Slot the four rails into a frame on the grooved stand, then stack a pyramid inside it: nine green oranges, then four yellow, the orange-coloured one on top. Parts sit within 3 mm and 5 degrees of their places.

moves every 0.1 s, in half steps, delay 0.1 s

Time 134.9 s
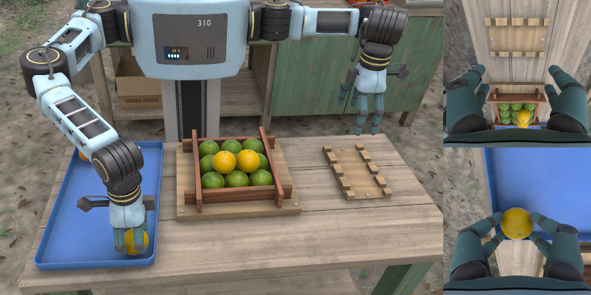C541 R458660366500600500489500599040t519472631i519528631m481527631r481472631e409596423 L584622430500600500511500401099t519558631i519442631m481442631r481558631e607591499

hold
R498492502
R498470502i500488497
R501438504t499505499i500490498m500491498r500509498
R508402512t499504500i500492499m500493499r500507499
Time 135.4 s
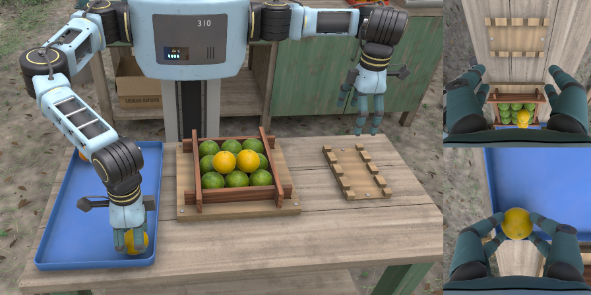C541 R458660365500600500489500599037t519474630i519527631m481526631r481474631e408596423 L584622430500600500511500401099t519558631i519442631m481442631r481558631e607591499

R520384529
R540382550t500505499i500491498m500492498r500508498e501438506
R562402571500500500500t500507498i500490497m500490497r500510497e507450504
R580428591i500488497m500489497r500512497e516460502
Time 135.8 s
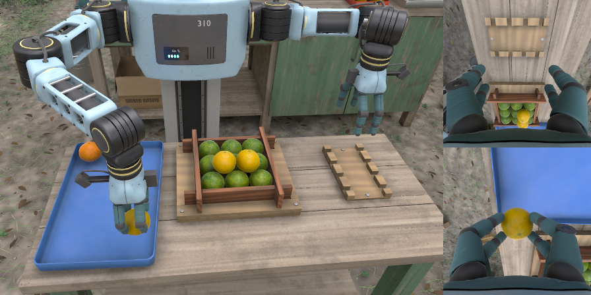C541 R461643369500600500489500599038t519473631i519527631m481526631r481473631e407589424 L584622430500600500511500401099t519558631i519442631m481442631r481558631e607591499

R592452604r500511497e525472499
R596468611
R598474612
R600478614
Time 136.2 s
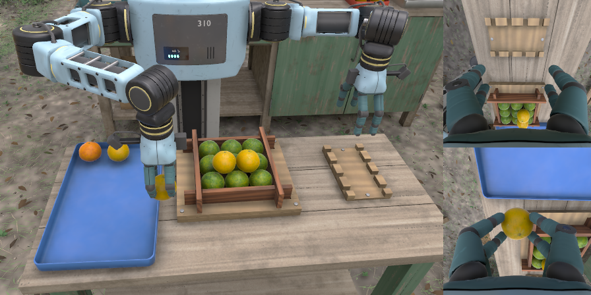C541 R475634383500600499489501599037t519474630i519526631m481526631r481474631e410583424 L584622430500600500511500401099t519558631i519442631m481442631r481558631e607591499

R602478615
R602478615
R600478614
R600478614
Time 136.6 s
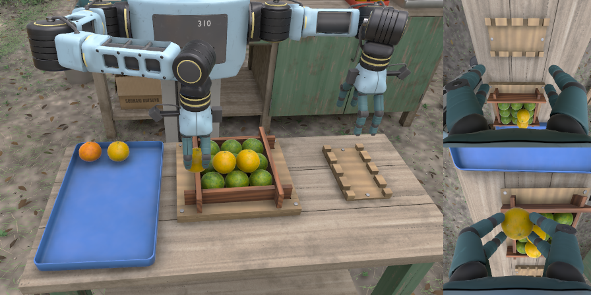C541 R494630403500600499489501599037t519474630i519526631m481526631r481474631e421579424 L584622430500600500511500401099t519558631i519442631m481442631r481558631e607591499

R598484614
R598494612
R588520601
R574556584
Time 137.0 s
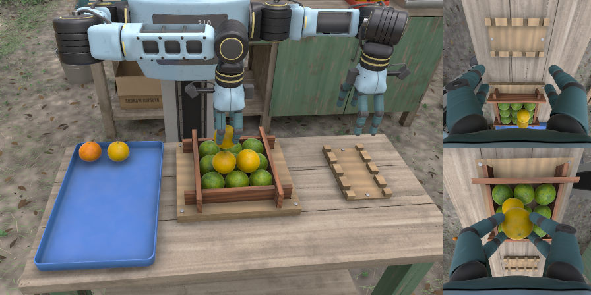C541 R508627419499600499489501599037t519474630i519526631m481526631r481474631e432577426 L584622430500600500511500401099t519558631i519442631m481442631r481558631e607591499

R549578558
R528580533
R509568514
R501554506
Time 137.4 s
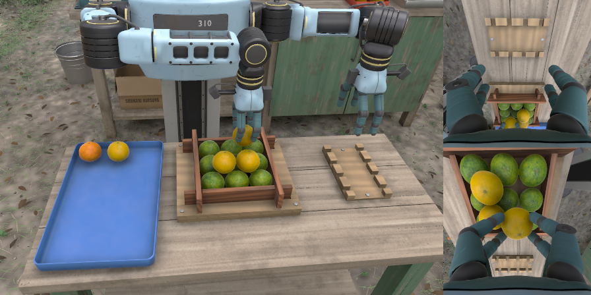C541 R518637430499600500489500599037t519474630i519526631m481526631r481474631e442581427 L584622430500600500511500401099t519558631i519442631m481442631r481558631e607591499

R497538503
hold
R498508502
hold
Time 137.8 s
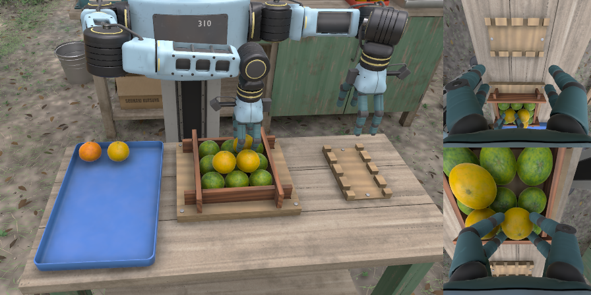C541 R519645430500600500489500599037t519474630i519526631m481526631r481474631e442584427 L584622430500600500511500401099t519558631i519442631m481442631r481558631e607591499

hold
hold
R498498502t500503500i500494499m500494499r500505499
R498496502t500499500i500499500m500499500r500499500
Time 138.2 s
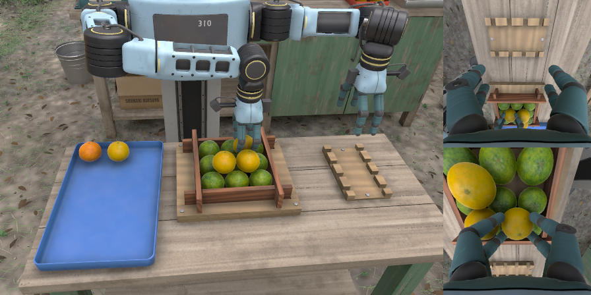C541 R519645430500600500489500599037t519474630i519526631m481526631r481474631e442584427 L584622430500600500511500401099t519558631i519442631m481442631r481558631e607591499

R498492502t500498500i500502500m500502500r500498500
R498484502t500496500i500504500m500504500r500496500
R496464501t500491500i500510500m500510500r500491500
R487448503m500510500r500491500
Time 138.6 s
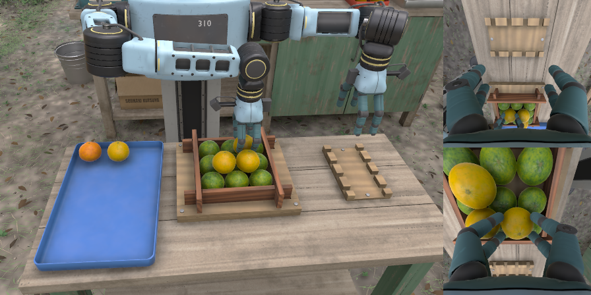C541 R519644430500600500489500599042t519471630i519529631m481528631r481472631e442584427 L584622430500600500511500401099t519558631i519442631m481442631r481558631e607591499

R452452506502500500500i500506500m500507500
R412472507506500501500r500497500
R377496508510500502500t500499501
R359514510512500501500
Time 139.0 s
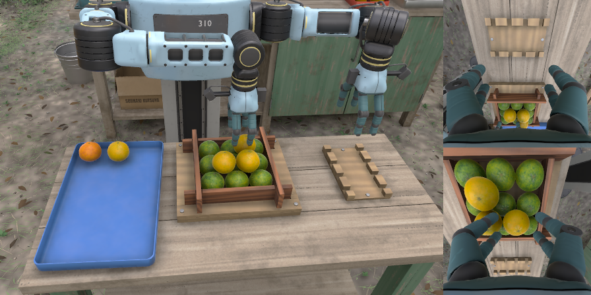C541 R513637431500600501489499599057t519463630i519537631m481537631r481463631e436580426 L584622430500600500511500401099t519558631i519442631m481442631r481558631e607591499

R352524510512500503500
R350530512512500503500
R349532514512500503500
R349532514514500503500
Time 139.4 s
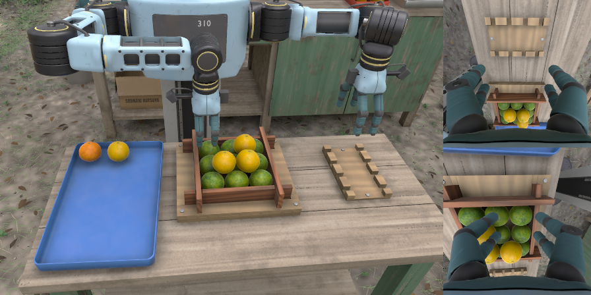C541 R491640432500600506489494599058t519463631i519537631m481537631r481463631e414583424 L584622430500600500511500401099t519558631i519442631m481442631r481558631e607591499

R349530514514500503500
R350530512513500505500
R350532512511500505500
R350532512511500505500e373518585
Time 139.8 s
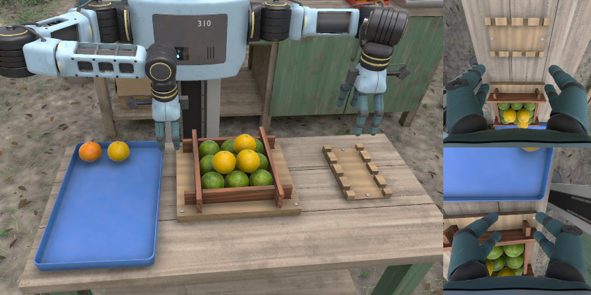C541 R467645434500599513489487599058t519463631i519537631m481537631r481463631e391587430 L584622430500600500511500401099t519558631i519442631m481442631r481558631e607591499

R354532513512500503500
R364528513512500503500
R387524512510500502500
R416518510507500504500
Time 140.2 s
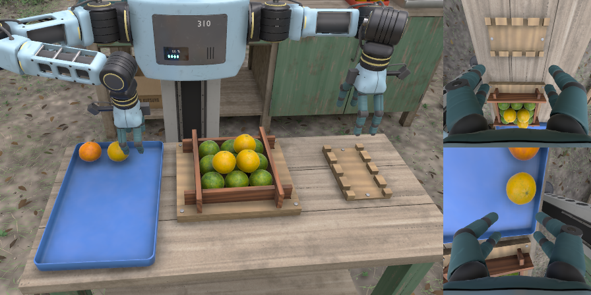C541 R444650435499598519490481598058t519463631i519537631m481537631r481463631e370590445 L584622430500600500511500401099t519558631i519442631m481442631r481558631e607592499

R449514507
R474510505
R489506502
hold
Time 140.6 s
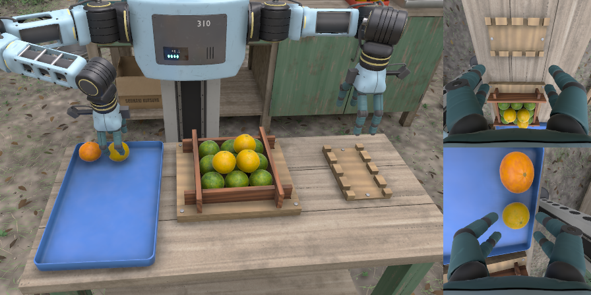C541 R433653437498598522490478597058t519463631i519537631m481537631r481463631e363593453 L584622430500600500511500401099t519558631i519442631m481442631r481558631e607592499

R498502502
hold
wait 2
R502512502t500505500i500495500m500495500r500505500
R501526504
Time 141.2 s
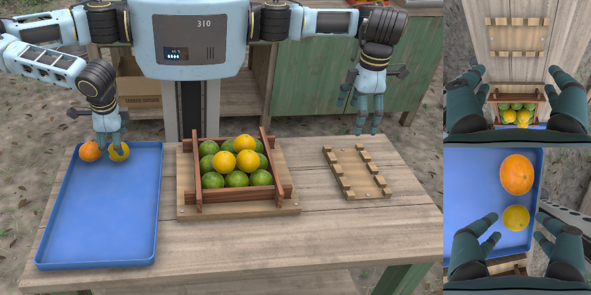C541 R433653437498598522490478597058t519463631i519537631m481537631r481463631e363593453 L584622430500600500511500401099t519558631i519442631m481442631r481558631e607592499

R501536506t500505500i500495500m500495500r500505500
R500540508t500505500i500495500m500495500r500505500
R500532508t500505500i500495500m500495500r500505500
R498522508t500506500i500495500m500495500r500505500
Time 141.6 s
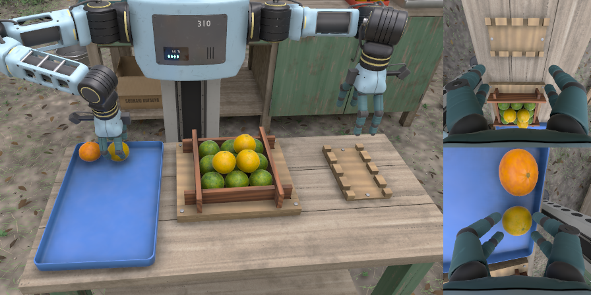C541 R433658437497598522490478597047t519469631i519532631m481532631r481468631e364594453 L584622430500600500511500401099t519558631i519442631m481442631r481558631e607592499

Rt500506500i500495500m500495500r500505500
R499506504t500501500i500499500m500499500r500501500
Rt500503499i500493499m500494499r500505499
Rt500507498i500488497m500488497r500510498
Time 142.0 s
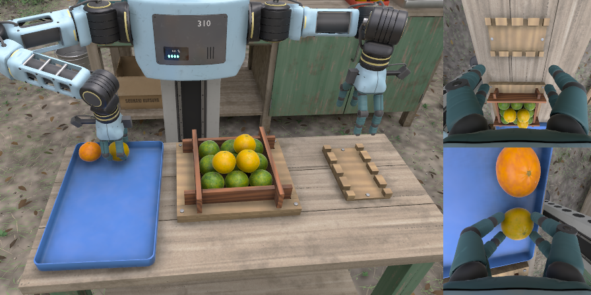C541 R433660438497598522490478597040t519473632i519529631m481530631r481472631e364595453 L584622430500600500511500401099t519558631i519442631m481442631r481558631e607592499

Rt500509497i500484496m500485496r500513497
Ri500485496
R498490502
R498470502m500487497
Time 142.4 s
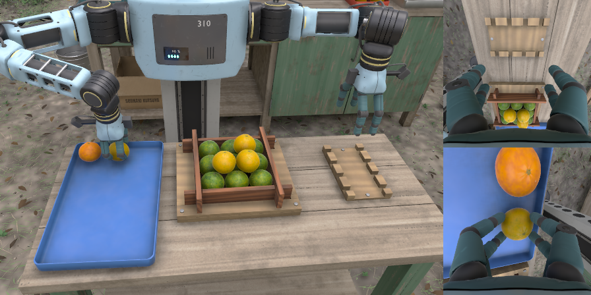C541 R433661438498598522490478597036t519475630i519527631m481528630r481474631e364595453 L584622430500600500511500401099t519558631i519442631m481442631r481558631e607592499

R502440500i500488497r500512497
R508406500
R533396499498500500500e518462475
R569408495494498499500e547454443
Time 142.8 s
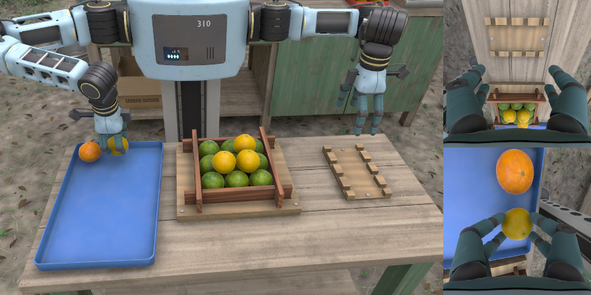C541 R433653438498598522490478597035t519475630i519526631m481527630r481474631e363593453 L584622430500600500511500401099t519558631i519442631m481442631r481558631e607592499

R605434490492498498500
R628462487488500497500
R640480486488500497500
R646488487486500497500
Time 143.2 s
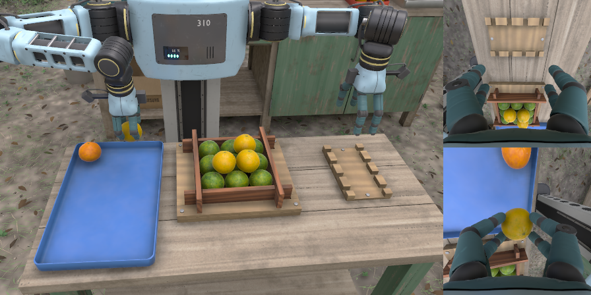C541 R447641436498598518489482598035t519475630i519526631m481527630r481474631e373586442 L584622430500600500511500401099t519558631i519442631m481442631r481558631e607591499

R648492488486500497500
R648494488486500497500e641476439
R646494487486500497500
R646494487486500497500
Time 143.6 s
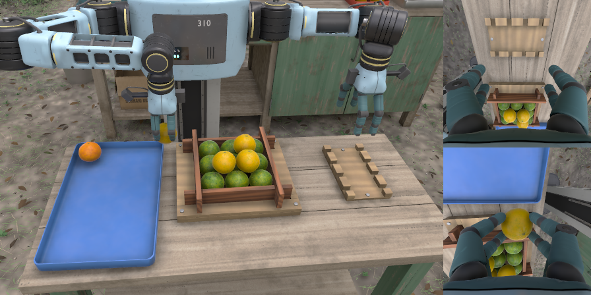C541 R470639433498599511489489599035t519475630i519526631m481527630r481474631e395583428 L584622430500600500511500401099t519558631i519442631m481442631r481558631e607591499

R642494486485500495500
R638494487485500495500
R613504490
R577520494493500496500
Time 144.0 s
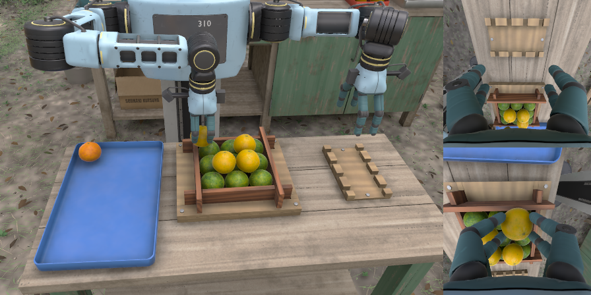C541 R496638430499600503489497599035t519475630i519526631m481527630r481474631e423580424 L584622430500600500511500401099t519558631i519442631m481442631r481558631e607591499

R540536496
R515542499
R502534498
R498520500
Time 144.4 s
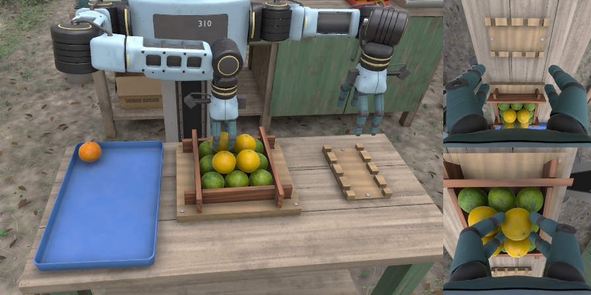C541 R504644429500600501489499599035t519475630i519526631m481527630r481474631e428582424 L584622430500600500511500401099t519558631i519442631m481442631r481558631e607591499

hold
hold
R500502502498500500500
Rt499506499i500488497
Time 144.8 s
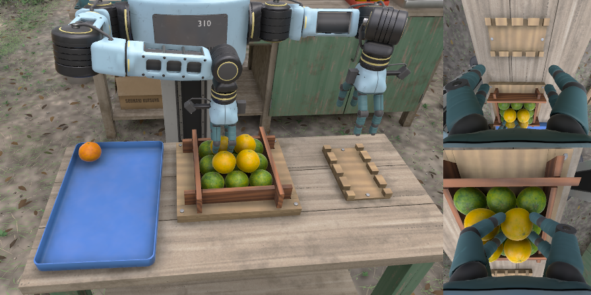C541 R504645429500600500489500599035t519475630i519526631m481527630r481474631e428583424 L584622430500600500511500401099t519558631i519442631m481442631r481558631e607591499

hold
R498500502
Rt500505499i500490497m500489498r500511497
R498498502t500502499i500496499m500495499r500504499
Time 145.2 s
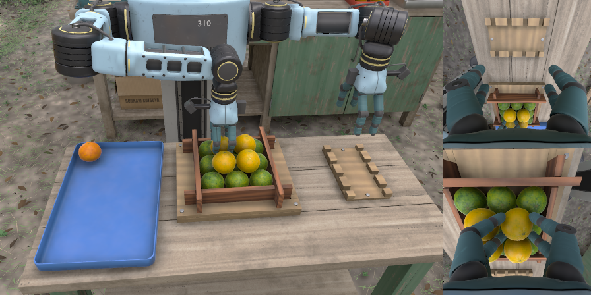C541 R504646429500600500489500599035t518475630i519526631m481527630r481474631e428583424 L584622430500600500511500401099t519558631i519442631m481442631r481558631e607591499

R498496502t500499500i500501500m500501500r500499500
R498492502t500497500i500503500m500503500r500497500
R498488502t500496500i500505500m500505500r500496500
R498470502t500489500i500510500m500510500r500490500
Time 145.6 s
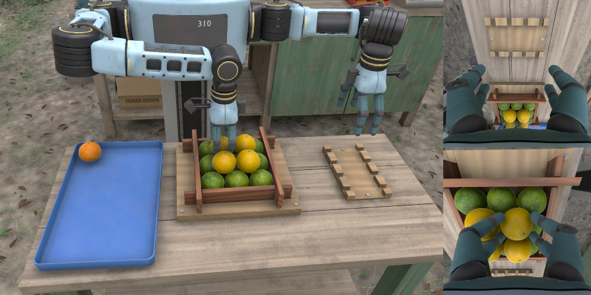C541 R504645429500600500489500599040t519473630i519528631m481530631r481471631e428582424 L584622430500600500511500401099t519558631i519442631m481442631r481558631e607591499

R493454503m500507500
R466452505502500500500i500506500r500494500
R429462507506500501500i500502500
R394484507508500500500
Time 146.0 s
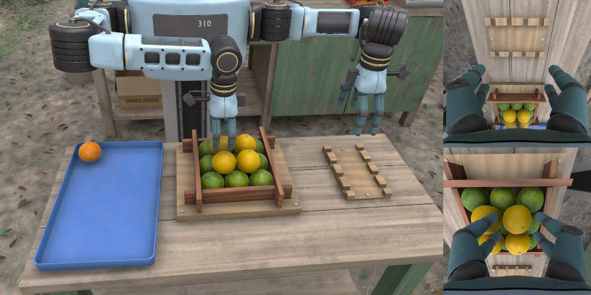C541 R503640429500600500489500599057t519463630i519536631m481536631r481463631e426580424 L584622430500600500511500401099t519558631i519442631m481442631r481558631e607591499

R371504508510500500500t500500501
R363518509510500502500
R359526510512500503500
R360526512512500503500
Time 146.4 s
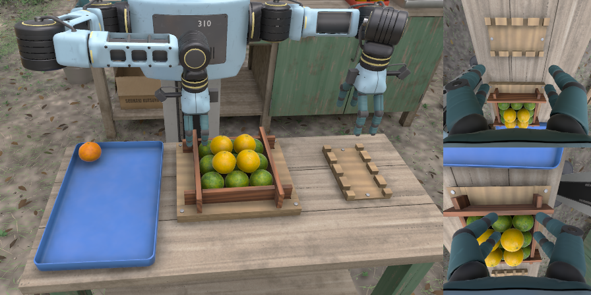C541 R482639430500600505489495599058t519462631i519537631m481537631r481463631e403582426 L584622430500600500511500401099t519558631i519442631m481442631r481558631e607591499

R358528512512500503500
R358528512509500504500
R358528512509500504500e377524575
R358528512511500505500e383524587
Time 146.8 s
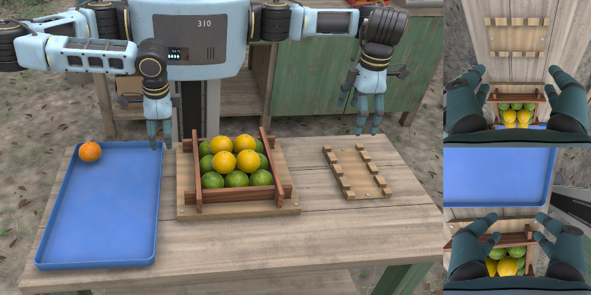C541 R463643432500600510489490599058t519463631i519537631m481537631r481463631e386585432 L584622430500600500511500401099t519558631i519442631m481442631r481558631e607592499

R358526512512500503500e392520599
R358528512512500503500
R360526512510500502500
R364526511510500502500
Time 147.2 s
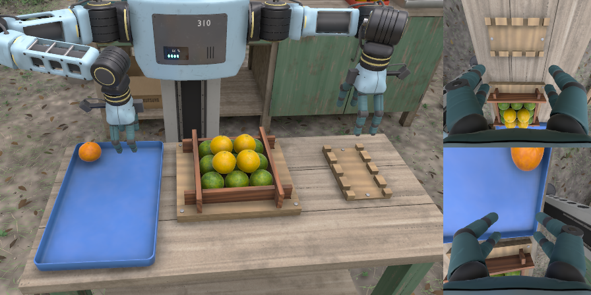C541 R440647433499599516490484598058t519463631i519537631m481537631r481463631e368589448 L584622430500600500511500401099t519558631i519442631m481442631r481558631e607591499

R373526511509500504500
R393522509509500504500
R421516507
R450512505
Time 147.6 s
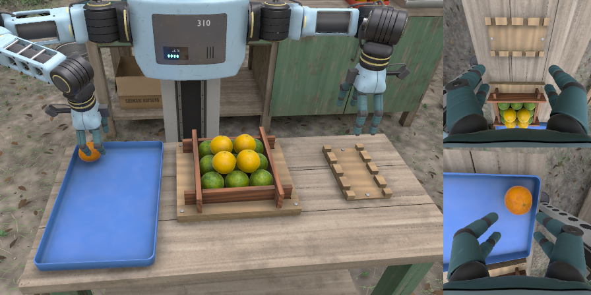C541 R420651435499598521490479597058t519463631i519537631m481537631r481463631e357593466 L584622430500600500511500401099t519558631i519442631m481442631r481558631e607591499

R474510505
hold
hold
hold
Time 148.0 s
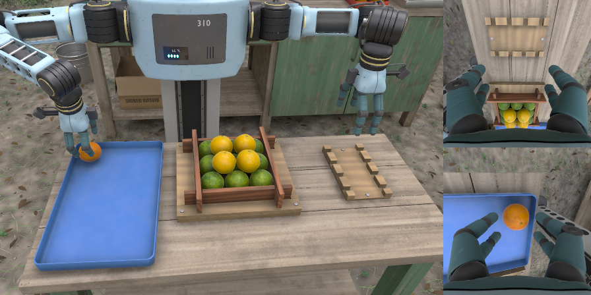C541 R413653435498598522490478597058t519463631i519537631m481537631r481463631e355594471 L584622430500600500511500401099t519558631i519442631m481442631r481558631e607591499

hold
R499512504t500505500i500495501m500495501r500505501
R499526506
R498538508t500505499i500495500m500495500r500505500
R496540509t500505500i500495500m500495500r500505500
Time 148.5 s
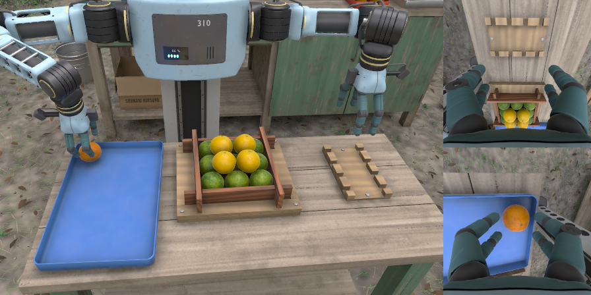C541 R413655435498597522490478597052t519466631i519534631m481534631r481466631e355595471 L584622430500600500511500401099t519558631i519442631m481442631r481558631e607591499

R498532508t500505500i500495500m500495500r500505500
R499522506t500505500i500495500m500495500r500505500
R499512504t500505500i500495500m500495500r500505500
Rt500505500i500494500m500499500r500500499
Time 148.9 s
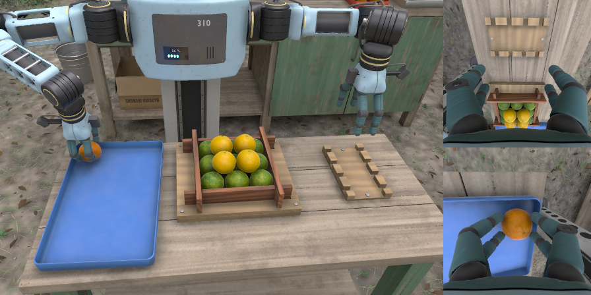C541 R413660436498597522490478597041t519472631i519529631m481530631r481471631e355595471 L584622430500600500511500401099t519558631i519442631m481442631r481558631e607591499

Rt500501500i500498500m500498500r500502500
R498504502t500503499i500493498m500492498r500507498
Rt500506498i500487496m500486497r500513497
Rt500508498i500485496m500484497r500515497
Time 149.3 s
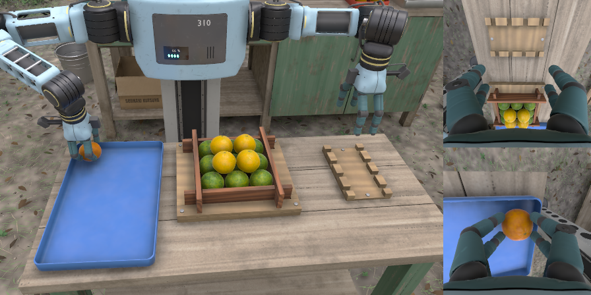C541 R413661437498597522490478597037t519474631i519528632m481530631r481472631e355596471 L584622430500600500511500401099t519558631i519442631m481442631r481558631e607591499

R500490502m500485497r500514497
R500470502i500487497
R502436500t500505499i500490498m500489498r500512498
R510402500t500504499i500493498m500491498r500510498
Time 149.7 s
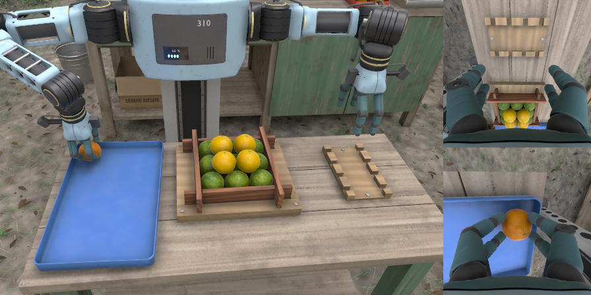C541 R413660437498597522490478597033t519475631i519525631m481528631r481472631e355595472 L584622430500600500511500401099t519558631i519442631m481442631r481558631e607591499

R535390498498500500500r500511498
R574402492496500499500t500505498i500491497m500489497r500512497
R609426487494498499500t500506498i500489497m500487497r500514496e548456396
R634450485492500498500t500507498e568454376
